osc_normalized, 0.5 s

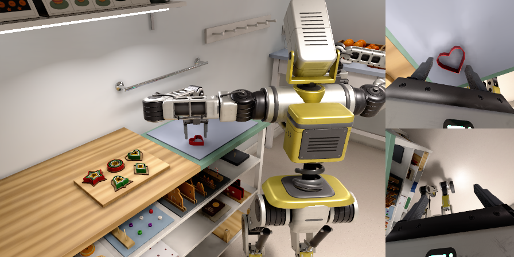R 336 -224 201, 0 0 -100, 0 -100 0, 110. L 308 375 49, 0 0 -100, 10 -100 0, 77. Base. Camera -902 410 722, 88 -2 -47, -3 -100 -3

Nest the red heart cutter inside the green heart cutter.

[0.000, 0.000, 0.000, 0.000, 0.000, 0.000, -1.00, -0.005, 0.006, -0.120, 0.000, 0.000, -0.014, -0.40, 0.000, 0.000, 0.000]
